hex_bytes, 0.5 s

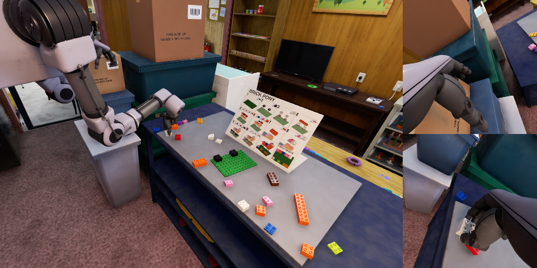R -151 572 918, 0 100 0, -37 0 93, 25, tips 14 25 124, 22 65 126, 5 66 125, -12 42 56, -27 39 52. L -510 290 1123, 0 100 0, -52 0 -85, 96, tips 15 12 123, 26 -105 124, 5 -106 125, -16 -106 122, -40 -102 103. Base. Camera 642, 3 53 84, 100 -5 0

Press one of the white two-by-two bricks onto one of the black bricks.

7FF7FF7B5800800800E3C8008008008008008008008008007FE80C7F98008008008008008008008008000008008008008008008008008008008008008008008008008067FA800
